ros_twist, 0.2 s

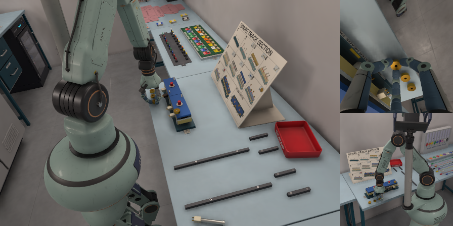R 204 303 19, -1 0 -100, -50 87 0, 20, tips 0 -18 147, 15 9 146, -17 9 147. Base. Camera 179 -620 677, 7 77 -63, 97 -20 -13

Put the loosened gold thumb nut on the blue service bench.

twist: {linear: {x: 0.000, y: 0.000, z: 0.000}, angular: {x: 0.00, y: 0.00, z: 0.00}}
gripper: {position: 0.026}
thumb: {thumb_x: 0.000, thumb_y: -0.030, thumb_z: 0.003}
index: {index_x: 0.030, index_y: 0.019, index_z: 0.004}
middle: {middle_x: -0.030, middle_y: 0.020, middle_z: 0.005}
cmd_vel: {linear: {x: 0.000, y: 0.000}, angular: {z: 0.00}}
